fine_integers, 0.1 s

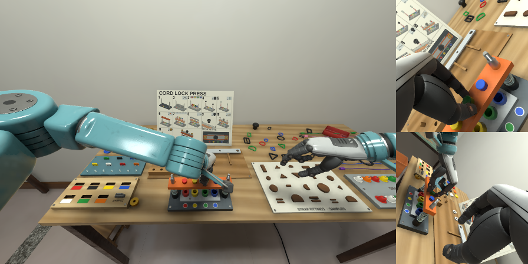R 442 -270 201, 15 35 -93, 37 85 38, 26, tips 15 19 124, 15 75 125, 6 44 74. L 467 -28 115, -1 0 -100, -94 33 1, 5, tips 16 -33 125, 16 -60 126, 7 -45 63. Base. Head 0 35. Camera 198 0 498, 81 0 -58, 0 -100 0
44214,-27013,20116,6174,29496,5761,2553,1538,1871,12436,1539,7490,12547,603,4357,7417,46668,-2797,11544,18077,-25564,-154,455,1568,-3268,12454,1586,-5956,12565,682,-4489,6289,0,0,0,-13,6195

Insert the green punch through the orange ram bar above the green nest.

46101,-25881,18837,7406,29278,5325,2691,1550,1805,12444,1540,7521,12538,576,4380,7365,46578,-2801,11436,18073,-25561,-165,0,1574,-3367,12404,1585,-5862,12518,679,-4499,6294,-1,12,0,-16,6224
